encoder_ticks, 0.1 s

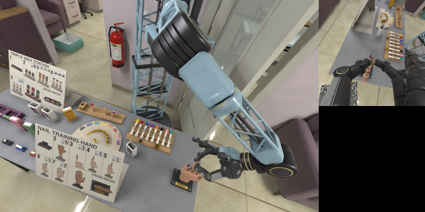R joints 28 79 57 85 102 -99 76, 703 -70 271, -38 -53 -76, -88 47 11, 9, tips 0 -16 175, 30 101 174, 0 16 177, -30 98 175. Torso joints 799. Base. Camera 819 -395 884, -57 33 -76, 33 93 15
2367,2949,2696,3014,3214,921,2910,9,0,-16,175,30,101,174,0,16,177,-30,98,175,799,0,0,2048

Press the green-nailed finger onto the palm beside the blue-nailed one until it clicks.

2369,2948,2696,3017,3212,923,2910,0,0,4,166,30,100,174,0,-15,161,-30,98,175,799,0,0,2048
